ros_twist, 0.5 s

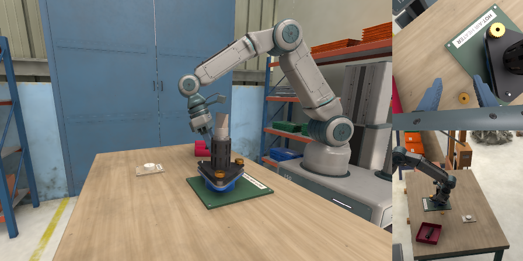R 500 -104 85, -31 24 -92, 61 80 0, 50. Camera 797 420 270, -39 -90 -20, -91 40 0

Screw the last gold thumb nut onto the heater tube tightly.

twist: {linear: {x: 0.067, y: -0.030, z: -0.077}, angular: {x: 0.13, y: 0.16, z: -0.13}}
gripper: {position: 0.050}
